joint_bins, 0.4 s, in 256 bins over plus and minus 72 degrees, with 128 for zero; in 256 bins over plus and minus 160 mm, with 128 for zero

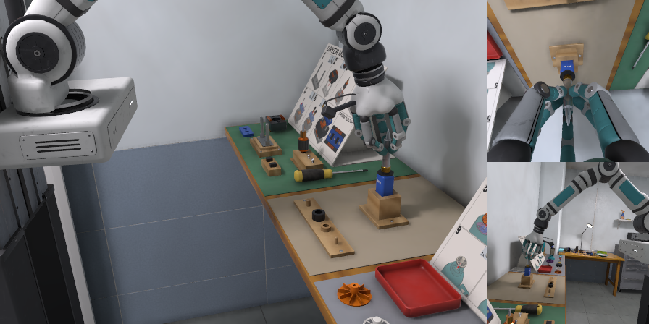R joints -5 39 96 2 28 -37, 698 55 170, 28 4 -96, 73 64 24, 15, tips 0 -16 146, 15 -5 146, 9 12 146, -10 13 146, -14 -5 145. Torso joints 779. Base. Camera 372 -875 550, 2 92 -39, 100 -5 -6

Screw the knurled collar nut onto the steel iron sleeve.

128 124 128 128 131 128 62 128 118 129 139 125 129 135 137 129 122 137 128 117 125 129 128 128 128 128
